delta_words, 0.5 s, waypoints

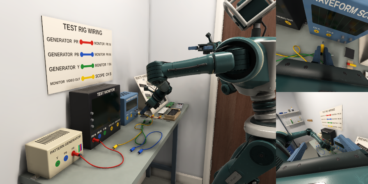R 381 -38 1290, -83 7 -56, -56 0 83, 110. L 30 351 1151, -62 75 21, 34 1 94, 11. Base. Camera 427, 0 19 98, 100 -1 0

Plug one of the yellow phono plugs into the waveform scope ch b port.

R right 0 L left 29 down 26 away 28 cw 4 close 11 B500500500
